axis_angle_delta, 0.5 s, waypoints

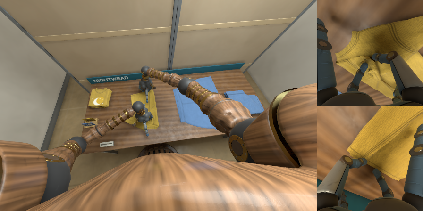R 765 21 30, 0 11 -99, 1 99 11, 32, tips 0 -26 179, 146 0 158, 0 26 179, -146 0 157. L 438 53 30, 0 -9 -100, 0 100 -9, 26, tips 0 23 179, 145 0 159, 0 -22 179, -146 0 158. Base. Camera 100 -9 970, 44 -7 -89, -16 -99 0

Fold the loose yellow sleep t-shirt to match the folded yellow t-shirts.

right position: -0.3 1.7 0.2; rotation: 1.00 -0.06 -0.01 1.2; gripper: 3.4; thumb: 0.0 0.0 0.0; index: 0.0 0.0 0.0; middle: 0.0 0.1 0.0; ring: 0.0 0.0 0.0
left position: -0.1 1.7 0.1; rotation: 1.00 0.05 0.02 3.2; gripper: 3.2; thumb: 0.0 0.4 0.0; index: 0.1 0.0 -0.1; middle: 0.0 -0.3 0.0; ring: 0.0 0.0 0.0
base: 0.0 0.0 0.0
